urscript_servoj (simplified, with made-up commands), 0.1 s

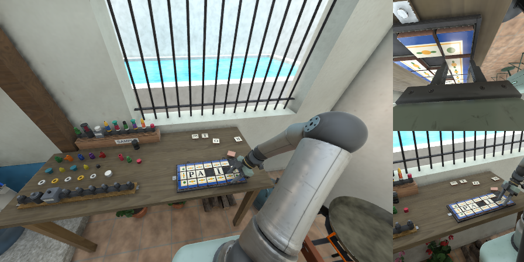R joints 55 37 25 119 18 47 43, 406 -121 32, 0 56 -83, -100 0 0, 49. Torso joints 500. Camera 18 137 703, 77 -11 -63, -14 -99 0
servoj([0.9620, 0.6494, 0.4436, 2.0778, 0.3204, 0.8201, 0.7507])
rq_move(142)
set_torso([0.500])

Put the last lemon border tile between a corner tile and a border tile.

servoj([0.9589, 0.6599, 0.4407, 2.0761, 0.3197, 0.8103, 0.7492])
rq_move(167)
